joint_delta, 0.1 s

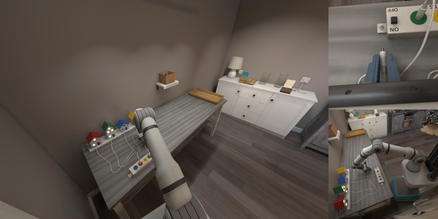R joints 2 64 70 -13 85 -15, 590 -70 812, -62 -21 -75, -32 95 0, 11. Torso joints 500. Base. Camera 2 108 1551, 74 -39 -55, -47 -88 0

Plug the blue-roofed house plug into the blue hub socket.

R512421590554416505489 B500500500
